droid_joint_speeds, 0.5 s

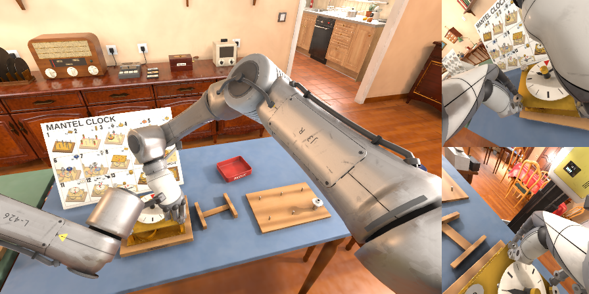R joints 100 18 -125 65 -31 85 25, 533 -11 99, -4 -1 -100, -96 -26 4, 9, tips 16 34 134, 16 69 135, 7 48 68, -11 46 60. L joints 91 45 -115 135 43 -89 149, 535 133 99, 3 2 -100, -87 -49 -4, 9, tips 16 -34 134, 17 -70 136, 7 -49 67, -11 -46 60. Torso joints 725. Base. Camera 141 -23 636, 76 -23 -61, -28 -96 0

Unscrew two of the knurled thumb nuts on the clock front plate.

[-0.08, 0.56, 0.06, 0.59, 0.52, -1.00, 1.25, 0.85, -0.003, -0.012, 0.000, 0.000, 0.012, 0.001, 0.000, 0.000, 0.002, 0.000, 0.000, 0.000, 0.07, 0.55, -0.38, -0.05, -1.12, 1.45, -1.41, 0.85, -0.003, 0.012, 0.000, 0.000, -0.014, 0.000, 0.000, 0.000, 0.002, 0.000, 0.000, 0.000, 0.000, 0.000, 0.000, 0.000]
